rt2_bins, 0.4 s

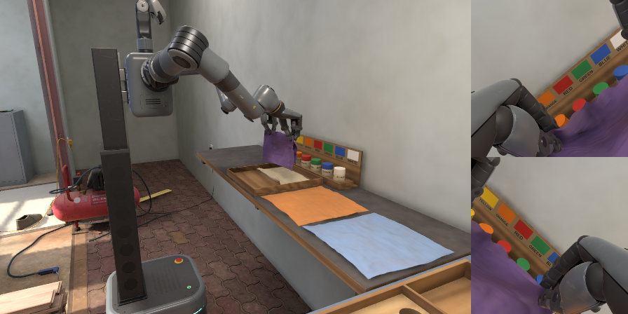R 548 -362 1003, 25 0 -97, 96 13 25, 0, tips 17 40 124, 24 53 124, 6 50 126, -14 43 56. L 552 -188 1000, 25 -1 -97, -97 6 -25, 0, tips 16 -37 124, 24 -53 126, 6 -51 125, -14 -43 56. Base. Camera -104 -1340 1218, 37 90 -25, 92 -39 -1

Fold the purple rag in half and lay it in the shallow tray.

0 163 128 124 128 128 128 255 128 128 128 128 128 128 128 128 128 128 128 128 163 128 125 128 128 128 255 128 128 128 128 128 128 128 128 128 128 128 128 128 128 128
